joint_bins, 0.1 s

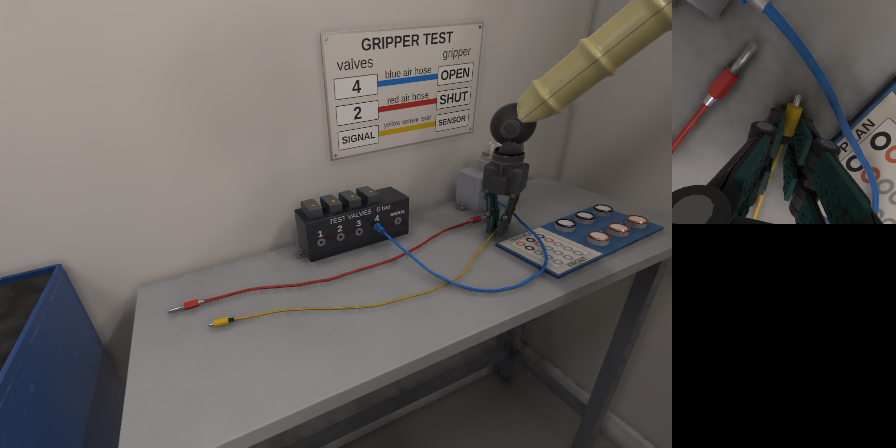R joints 156 30 -2 114 -38 -45 100, 643 -415 906, 0 0 -100, -100 -6 0, 11. Torso joints 516. Base. Camera 378 364 1311, 65 -62 -45, -71 -70 -8

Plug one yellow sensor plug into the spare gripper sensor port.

134 134 129 126 123 119 110 1 128 128 128 128
